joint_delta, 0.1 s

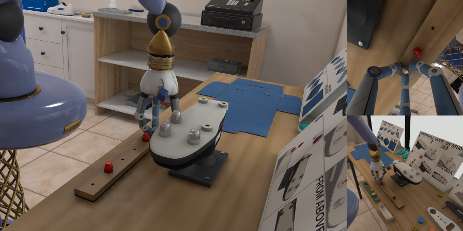R joints -18 25 2 124 -1 31 -159, 408 121 30, -1 0 -100, -100 0 1, 22, tips 0 -18 146, 17 10 146, -17 10 146. Torso joints 494. Base. Camera 703 -518 356, -34 86 -38, 91 40 8

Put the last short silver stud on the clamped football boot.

R498502498500498497503493t500502500i496498500m504498500 B500500500
